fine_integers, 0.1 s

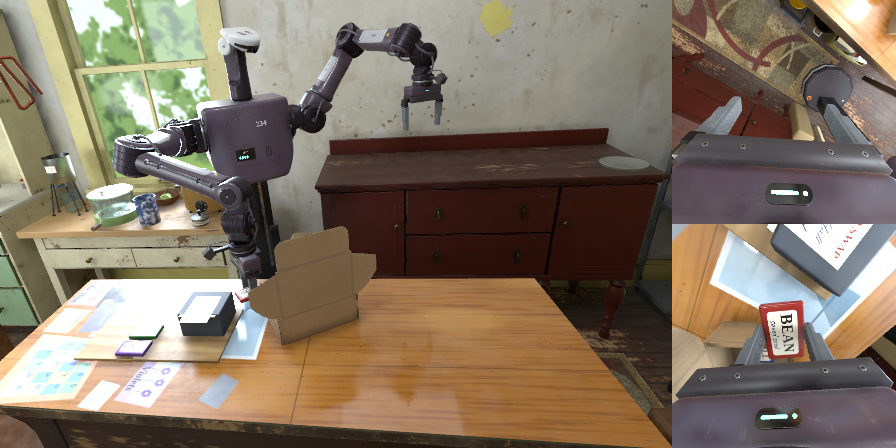R 525 -166 117, -1 0 -100, -99 -16 1, 51. L 367 489 453, 0 1 -100, 0 -100 -1, 110. Base. Camera 1502 -285 743, -84 33 -42, 40 92 -7
52509,-16567,11689,23842,-20336,-137,5074,36711,48851,45300,-31361,-3,45,11000,0,0,0

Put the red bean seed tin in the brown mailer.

54382,-11554,11792,23328,-20982,-71,4128,36683,48880,45335,-31368,-10,56,11000,6,-5,-1
